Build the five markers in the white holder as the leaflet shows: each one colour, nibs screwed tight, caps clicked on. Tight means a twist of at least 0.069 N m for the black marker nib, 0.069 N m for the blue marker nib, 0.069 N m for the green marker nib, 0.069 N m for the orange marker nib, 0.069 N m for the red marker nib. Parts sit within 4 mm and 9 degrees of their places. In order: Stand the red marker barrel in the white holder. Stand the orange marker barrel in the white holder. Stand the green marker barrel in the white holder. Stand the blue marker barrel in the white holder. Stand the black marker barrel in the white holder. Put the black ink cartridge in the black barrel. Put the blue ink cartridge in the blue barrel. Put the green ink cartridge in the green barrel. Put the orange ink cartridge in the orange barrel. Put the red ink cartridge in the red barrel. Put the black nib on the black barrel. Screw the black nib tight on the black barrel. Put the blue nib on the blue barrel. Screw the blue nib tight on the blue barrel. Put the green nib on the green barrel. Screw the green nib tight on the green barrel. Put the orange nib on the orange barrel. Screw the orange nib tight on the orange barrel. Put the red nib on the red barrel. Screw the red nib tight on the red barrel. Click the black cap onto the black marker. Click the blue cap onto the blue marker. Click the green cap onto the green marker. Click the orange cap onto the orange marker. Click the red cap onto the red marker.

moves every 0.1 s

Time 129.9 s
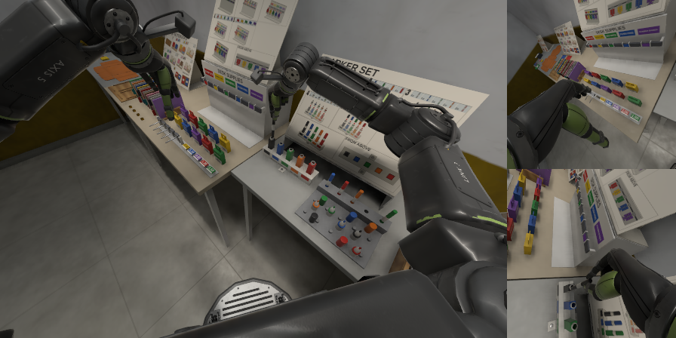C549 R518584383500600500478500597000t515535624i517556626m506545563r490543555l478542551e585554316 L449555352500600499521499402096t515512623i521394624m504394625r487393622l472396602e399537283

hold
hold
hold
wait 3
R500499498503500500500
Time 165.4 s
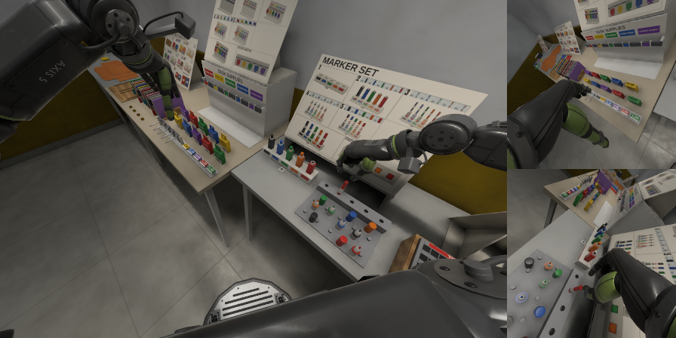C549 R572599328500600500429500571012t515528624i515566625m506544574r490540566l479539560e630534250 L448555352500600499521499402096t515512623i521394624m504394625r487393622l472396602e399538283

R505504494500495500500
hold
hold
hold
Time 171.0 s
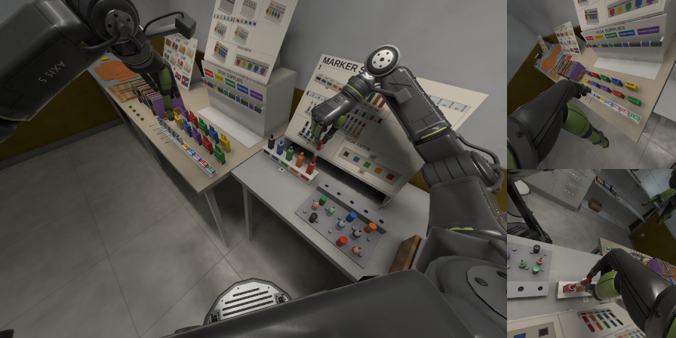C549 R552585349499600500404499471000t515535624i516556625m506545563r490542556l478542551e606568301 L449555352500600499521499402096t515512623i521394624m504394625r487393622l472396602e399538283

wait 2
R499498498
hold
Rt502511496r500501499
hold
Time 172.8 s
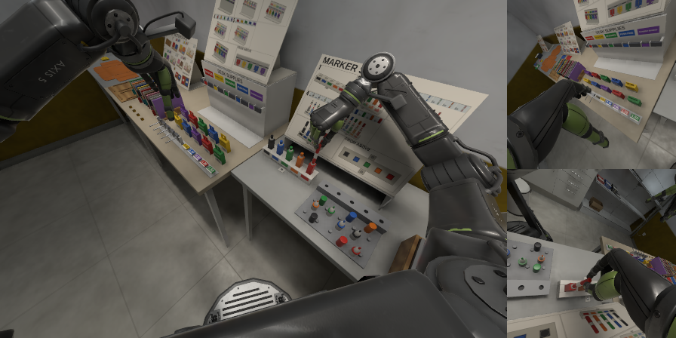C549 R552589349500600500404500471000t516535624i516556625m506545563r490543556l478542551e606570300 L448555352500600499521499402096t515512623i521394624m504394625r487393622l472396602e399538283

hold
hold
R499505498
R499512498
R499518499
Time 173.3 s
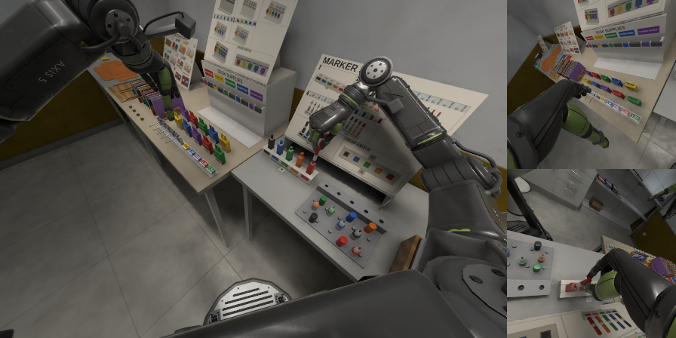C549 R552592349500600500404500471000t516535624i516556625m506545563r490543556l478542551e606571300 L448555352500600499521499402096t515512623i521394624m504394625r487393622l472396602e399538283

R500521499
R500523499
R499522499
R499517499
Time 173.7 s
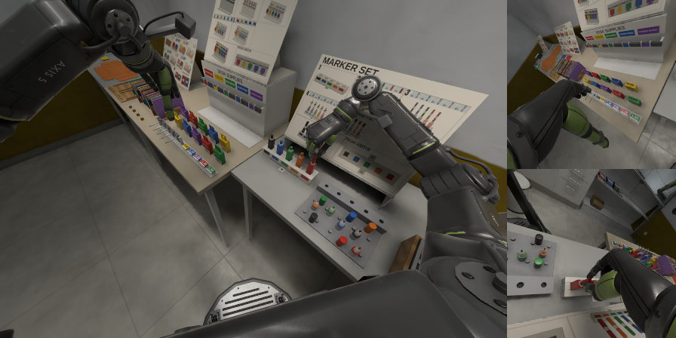C549 R552602349500600500404500471000t516535624i516556625m506545563r490543556l478542551e607575297 L448555352500600499521499402096t515512623i521394624m504394625r487393622l472396602e399538283

R500511499
R500506499501500500500
R499502498
R499500498
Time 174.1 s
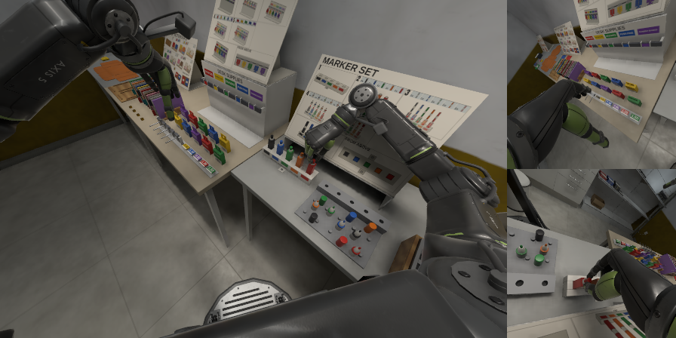C549 R552606349500600500404500471000t516535624i516556625m506545563r490543556l478542551e607576296 L448555352500600499521499402096t515512623i521394624m504394625r487393622l472396602e399538283

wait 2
Rt501506498i501495498
Rt499500500i500499500
Rt500498500i500502500
Rt500496500i499504500
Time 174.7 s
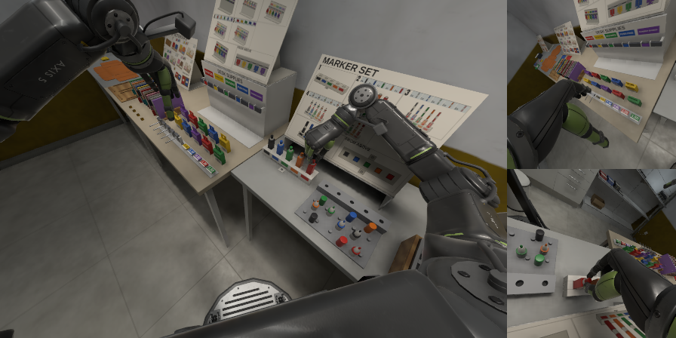C549 R552606349500600500404500471003t515534624i516558626m506545563r490543556l478542551e607576296 L448555352500600499521499402096t515512623i521394624m504394625r487393622l472396602e399538283

Rt500493500i499508500m500500502r500499502l500499501
Ri499508500m500498506r500497503l501497503
Rm500499504r500498506l500498505
Rt500499500m500499507r500499504
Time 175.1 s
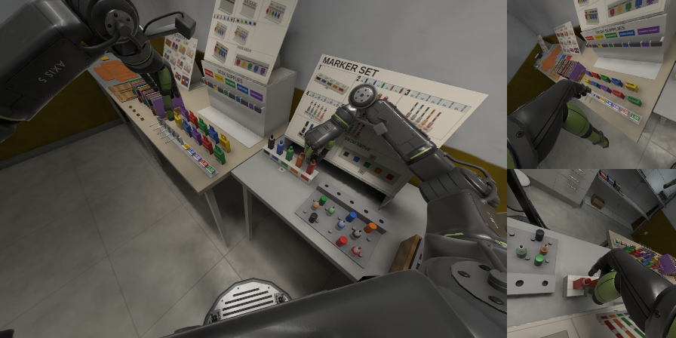C549 R552606349500600500404500471013t515527624i515566625m506544567r490540559l479539554e607576296 L448555352500600499521499402096t515512623i521394624m504394625r487393622l472396602e399538283

R500493496m500500505l500500502
R502482491m500500505r500500502l501500502
R508475479
R514474464m500500502r500500502
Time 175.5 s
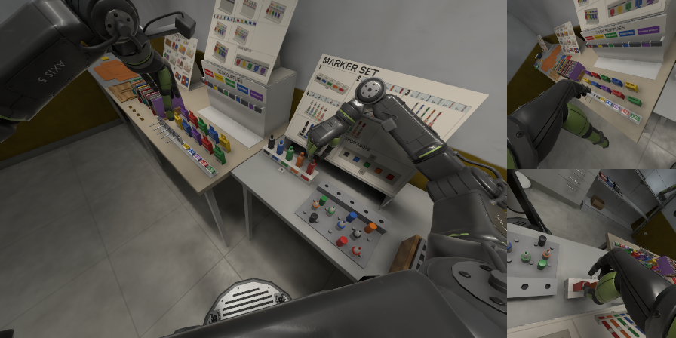C549 R554600345500600501404500470013t515527624i515567625m507544573r490540563l479539557e611574294 L449555352500600499521499402096t515512623i521394624m504394625r487393622l472396602e399538282

R516478458r500500502l500500502e528480471
R514486462r500500502
R509493474499500500500r500500502l500500502
R503498488
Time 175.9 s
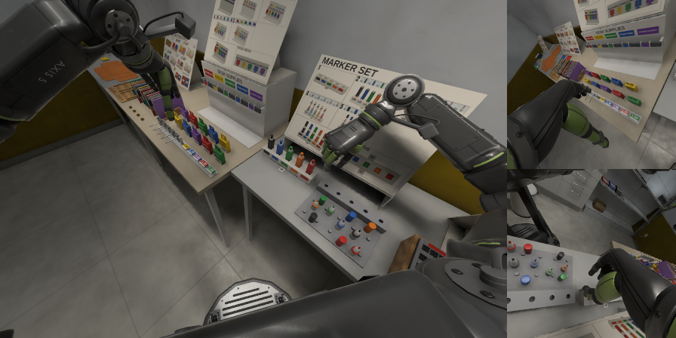C549 R560593330500600501404500471013t515527624i515567625m507543574r490540565l479539559e621566282 L448555352500600499521499402096t515512623i521394624m504394625r487393622l472396602e398538283

hold
hold
hold
Rt500499501i500502501m500500501
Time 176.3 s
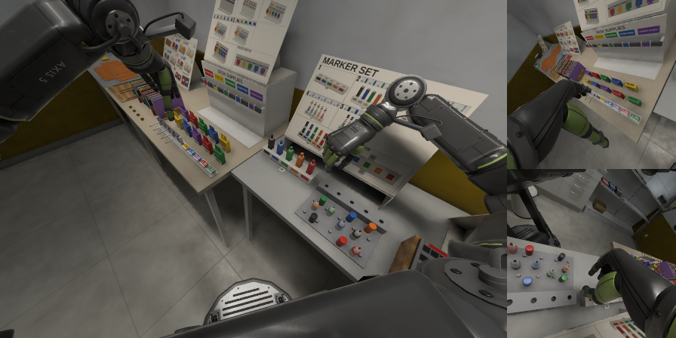C549 R560594329500600500404500471013t515527624i515567625m507543574r490540566l479539560e622566281 L448556352500600499521499402096t515512623i521394624m504394625r487393622l472396602e399538283

Rt500491502i500511502m499501510
Rt500477502i501521502m498514535
Rt500467499i504529499m497543547
Rt500470497i504527497m499557538
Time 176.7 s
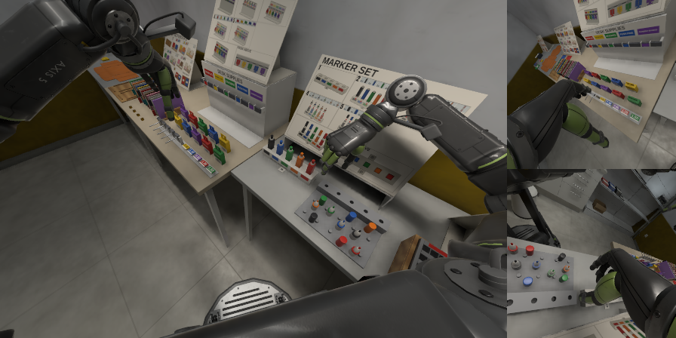C549 R560594329500600500404500471039t515512626i516583628m505549599r490540566l479539560e622566281 L448555352500600499521499402096t515512623i521394624m504394625r487393622l472396602e399538283

Ri506518497m502547516
Ri505508498m503525502
hold
Rm500504499
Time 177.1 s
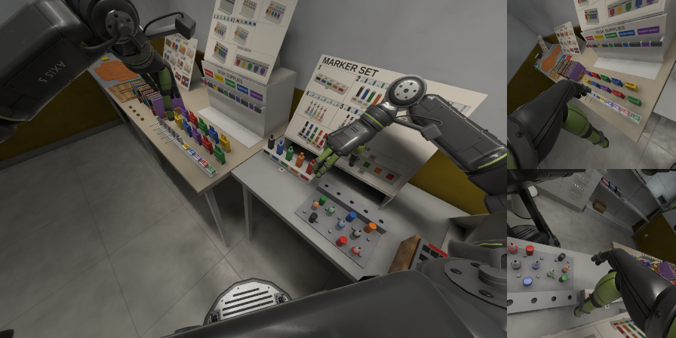C549 R560594329500600500404500470096t515488623i523606624m507605626r490540566l479539560e622566281 L448555352500600499521499402096t515512623i521394624m504394625r487393622l472396602e399538283

R502501492500501500500t500511501i501485501m500489499
R507506481500503500500
R512511469500507500500t500514501i500487500m500488500
R515515459500510500500t500512500i500489500m500487501
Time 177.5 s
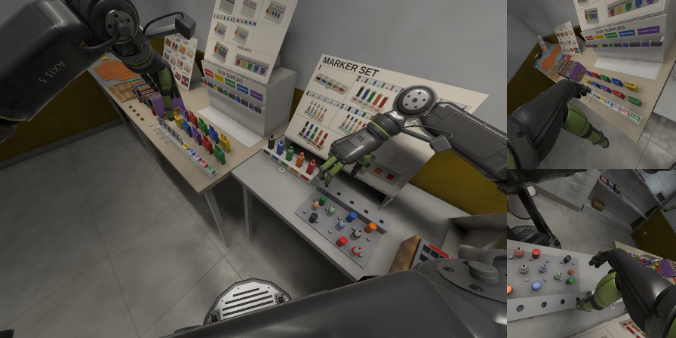C549 R563597322500600500403500476078t515500624i524591625m506594625r490541566l479539560e627558270 L448555352500600499521499402096t515512623i521394624m504394625r487393622l472396602e399538283

R518517454500512500500t500512500i500488500m500488500e512429440
R519519450500514500500t500512500i500488500m500488500e501433439
R519519452500515501500t500511500i500488500m500488500
R516518460500512500500t500510500i500490500m500488500
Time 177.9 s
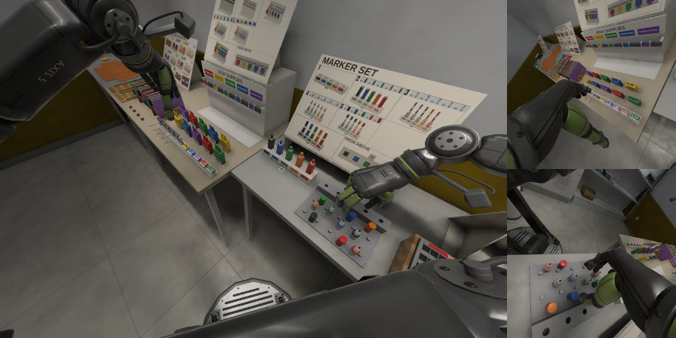C549 R571605302500600500400500496048t515515625i524576625m506579625r490541566l479539560e629529246 L448555352500600499521499402096t515512623i521394624m504394625r487393622l472396602e398538283

R512516470500508500500t500509500i500495500m500493500
R506512482500505500500t500503500i500497500m500495500
R502507491t500503500m500497500
R501503496i500498500m500499500
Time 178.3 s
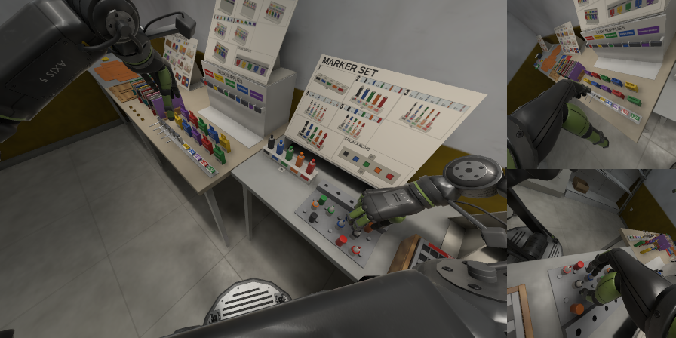C549 R575611293501600500400501505034t515522625i524570625m506570625r490541566l479539560e626524238 L448555352500600499521499402096t515512623i521394624m504394625r487393622l472396602e399538284

Rt500507499i500496499m500497499r500500499l500500499
R499499500t500502500i500499500m500499500r500500501l501500500
Rt500501500i500501500l501500500
Rr500500501l500500501
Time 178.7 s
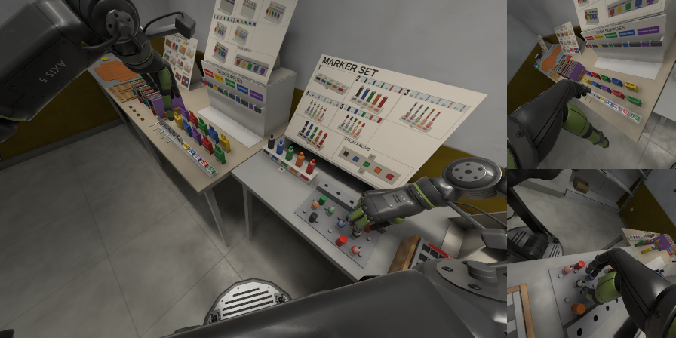C549 R575611293501600500400501505028t515525624i524568625m506568625r490540566l479539560e627524238 L448555352500600499521499402096t515512623i521394624m504394625r487393622l472396602e399538283

hold
hold
R499512499
R499524499
R500526499500501500500
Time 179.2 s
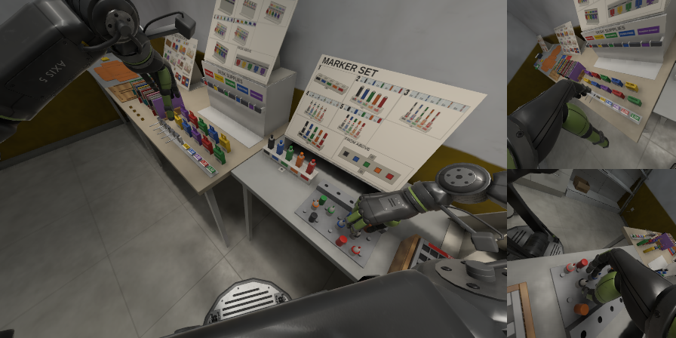C549 R575615293501600500400501505029t515525624i524569625m506568625r490540566l479539560e628526241 L448555352500600499521499402096t515512623i521394624m504394625r487393622l472396602e399538283

R500520499t500505500i500495500m500495500
R499512499
R499505499t500505500i500495500m500495500
Rt500505500i500495500m500495500
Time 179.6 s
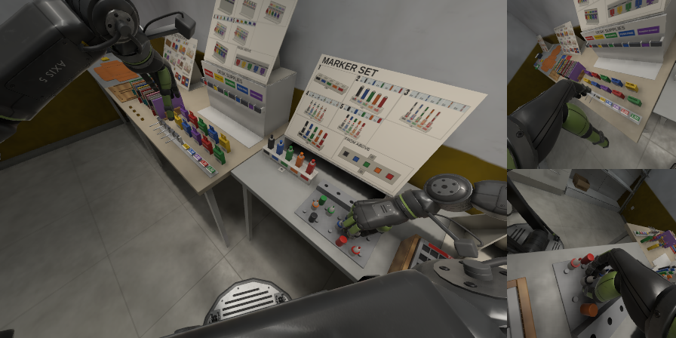C549 R575623293500600500400501505020t515530624i524564625m506564625r490540566l479539560e629529244 L448555352500600499521499402096t515512623i521394624m504394625r487393622l472396602e398538283

Rt500504500i500495500m500495500
Rt500499500i500495500m500497500
Rt500504499i499499500m500498499l500500499
Rt501511497i499497499m500496498r500500498l500500498
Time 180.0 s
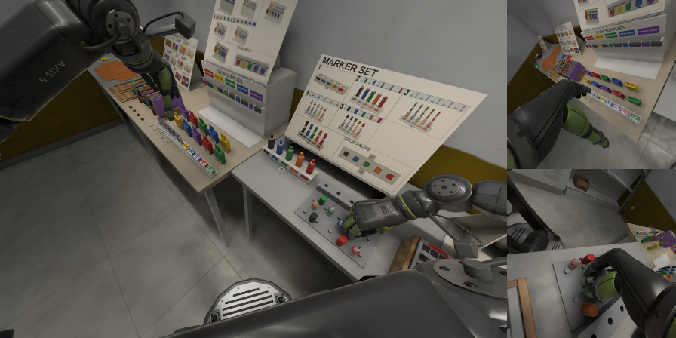C549 R575623293501600500400501505016t515530625i524560626m506561626r490540566l479539560e629529244 L448555352500600499521499402096t515512623i521394624m504394625r487393622l472396602e399538283

Rt502518495i499495498m500494497r500500497l501500497
R499497499t502517494i499493497
R499486499t501516495i499491497m499492497r500500497l501501497
R498471500m499491496r500500497
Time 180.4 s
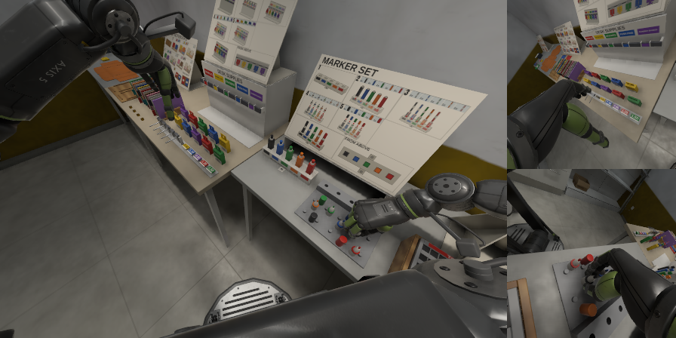C549 R575622293501600500400501505013t516533624i524561625m507561626r490540564l479539557e628528242 L448555352500600499521499402096t515512623i521394624m504394625r487393622l472396602e398538283

R496457504500499500500l500500498
R493448508t501514496i498493498m500492497r500500497l500500498e495488487
R488449517500499500500t501515495i498492497l500500498e498494500
R482454527500498500500m500492497r500500497l500501498e503505517
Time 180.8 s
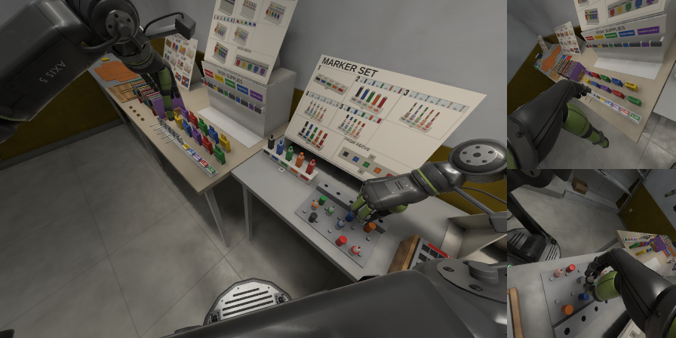C549 R572601298501600500400501504013t515533624i524561625m506560625r491540560l479540554e626523238 L448555352500600499521499402096t515512623i521394624m504394625r487393622l472396602e399538284

R476465536499497501500r499501497l500501498
R473476542499497500500t502516495
R475488539500497500500
R479496532t501513496i499494498m500493497r500501499l500501499
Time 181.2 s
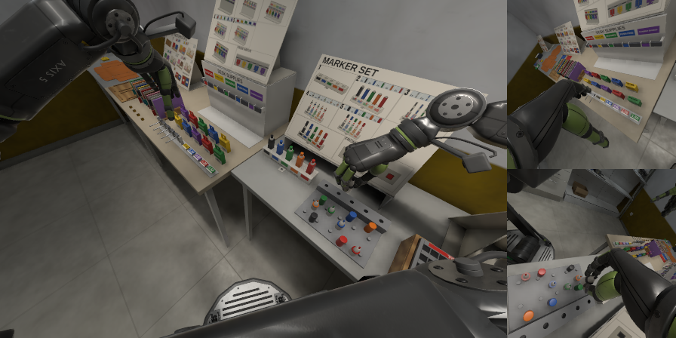C549 R562590314501600499400501499013t515533624i524560625m506560625r490541557l479541552e630538258 L448555352500600499521499402096t515512623i521394624m504394625r487393622l472396602e399538283

R481498527500499501500t501512496e493573547
R479498531501498500500t501513496r500501499e479574554
R475499538501497499500t501512496r500502499
R471499542500497499500t502515496
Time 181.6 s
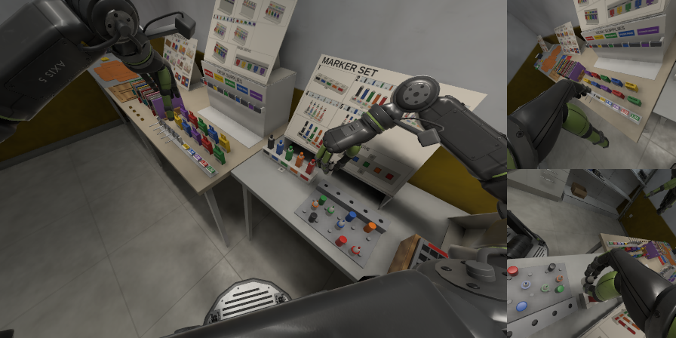C549 R553590329500600499400500496013t515532624i524560625m507560625r490542556l478542551e621568281 L448555352500600499521499402096t515512623i521394624m504394625r487393622l472396602e398538283

R469499545501497500500t502516495i498493498m499492497
R469499547501496500500
R469499547501496499500
R469499547501496499500
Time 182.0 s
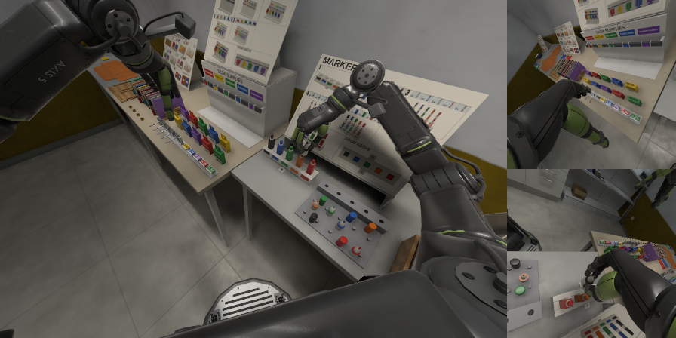C549 R540590350500600499400500491013t515533624i524561625m506560626r490543556l478542551e601575302 L448555352500600499521499402096t515512623i521394624m504394625r487393622l472396602e399538283

R469499548502497500500
R470501548502497500500
R471503546502497500500
R473505542502497500500
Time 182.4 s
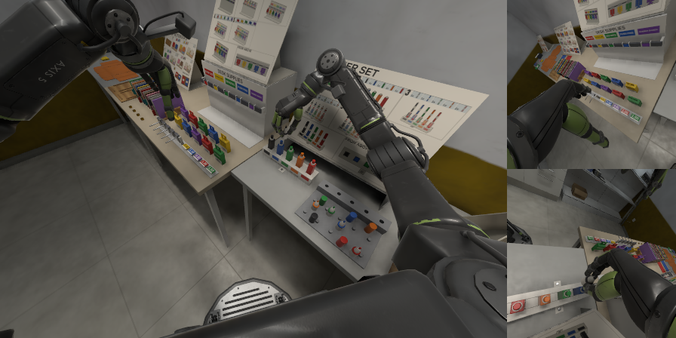C549 R526591371501600499401500486013t515533624i524561625m506560626r490543556l478542551e580570316 L449555352500600499521499402096t515512623i521394624m504394625r487393622l472396602e399538283

R478510535502497500500
R485513526
R493512515
R498509506
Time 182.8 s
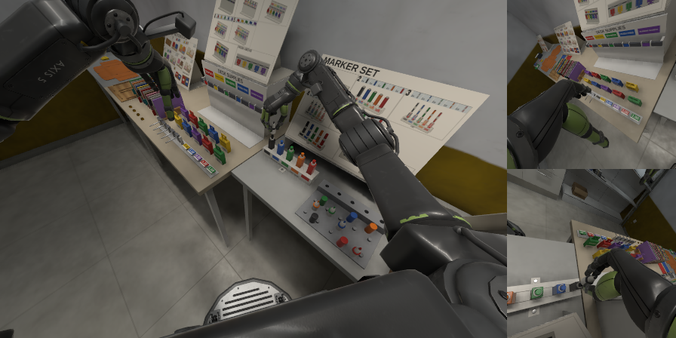C549 R519596383501600499401501484013t515533624i524561625m506560626r490543556l478542551e564563321 L449555352500600499521499402096t515512623i521394624m504394625r487393622l472396602e399537282

hold
Rt501511497i499494498m500494497
hold
hold
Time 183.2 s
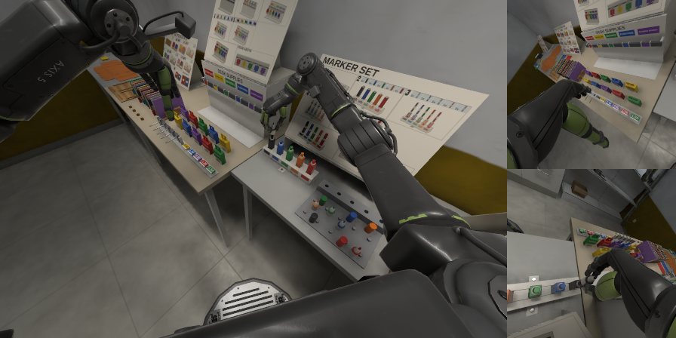C549 R519597383501600500401501484013t515533624i524561625m506560625r490543556l478542551e564564322 L449555352500600499521499402096t515512623i521394624m504394625r487393622l472396602e399538282

Rm500494498
hold
hold
R500499498
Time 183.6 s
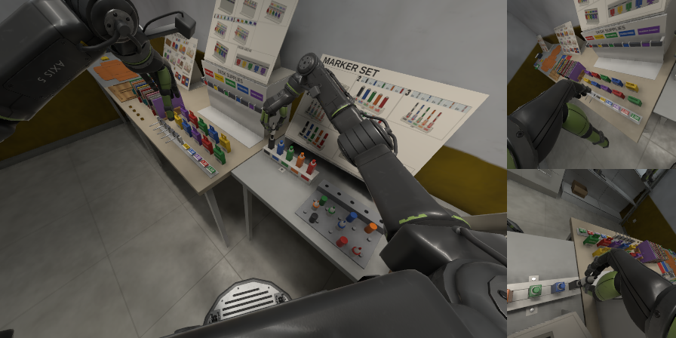C549 R519598383501600500401501484013t515532624i524560625m506560626r490543556l478542551e564564321 L449555352500600499521499402096t515512623i521394624m504394625r487393622l472396602e399538282

hold
R500501498
R500503498499499500500
R500504498499499499500
R500504498
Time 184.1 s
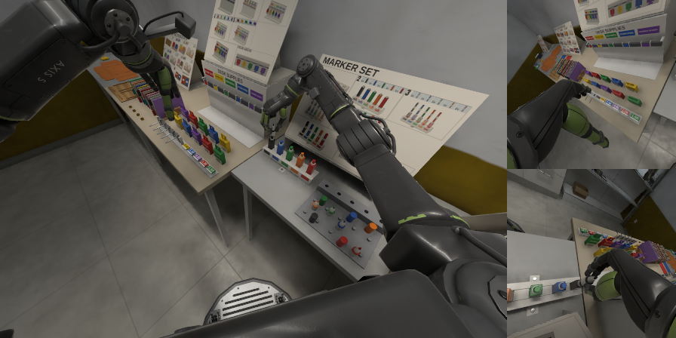C549 R519599383501600499401501483013t515532624i524560625m506560626r490543556l478542551e563564322 L449555352500600499521499402096t515512623i521394624m504394625r487393622l472396602e399538282

R500504498
R500504498
R500504498
R500505499
